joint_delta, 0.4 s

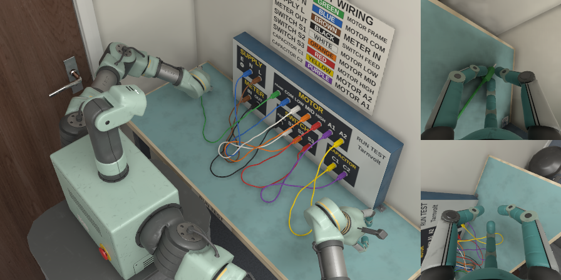R joints 61 76 -55 133 83 -95 -91, 486 -371 200, 64 -6 -77, -76 6 -64, 29, tips 0 -23 146, 20 12 146, -20 11 146. L joints 81 48 -115 79 52 -75 -46, 635 502 18, 51 57 -64, 42 48 77, 17, tips 0 17 146, 15 -7 146, -14 -7 146. Torso joints 394. Base. Camera -261 -752 1411, 40 54 -75, 78 -62 -3

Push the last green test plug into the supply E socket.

R500499500500500500500499t500500500i500500500m501500500 L497497500494502499503483t500484492i479510487m521511487 B500500500
